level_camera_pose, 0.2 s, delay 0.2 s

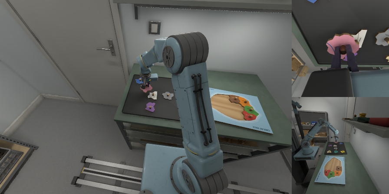R -2 550 524, 0 100 0, 100 0 9, 13. Base. Camera 637, 0 79 61, 100 0 0
R499637381500600500600500509013 B500500500

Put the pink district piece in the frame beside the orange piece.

R524637376501600500595499469000
